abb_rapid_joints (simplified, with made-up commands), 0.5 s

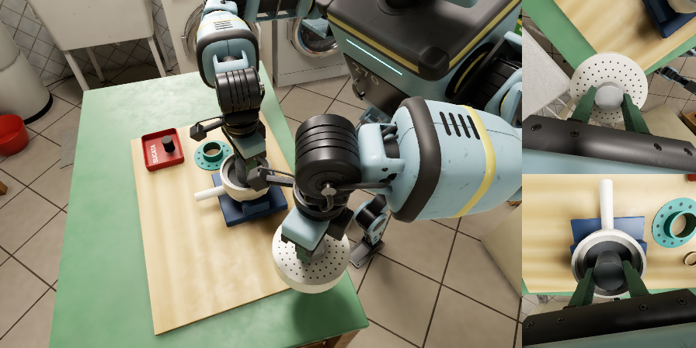R joints 134 7 -97 77 -76 88 -106, 538 11 958, 1 0 -100, -9 -100 0, 43. L joints 154 38 -115 82 116 -91 150, 569 265 1047, 0 0 -100, -93 -36 0, 42. Torso joints 361. Base. Camera 752 424 1536, -32 -52 -80, -83 56 -4
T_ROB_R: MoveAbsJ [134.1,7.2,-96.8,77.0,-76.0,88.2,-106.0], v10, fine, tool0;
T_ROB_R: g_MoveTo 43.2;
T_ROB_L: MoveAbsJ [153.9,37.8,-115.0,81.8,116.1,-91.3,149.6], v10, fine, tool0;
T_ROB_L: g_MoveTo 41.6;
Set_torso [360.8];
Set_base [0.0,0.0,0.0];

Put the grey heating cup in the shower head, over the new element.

T_ROB_R: MoveAbsJ [133.7,7.3,-97.0,77.2,-76.4,87.8,-105.9], v10, fine, tool0;
T_ROB_R: g_MoveTo 58.3;
T_ROB_L: g_MoveTo 31.7;
Set_base [-0.1,0.0,0.0];
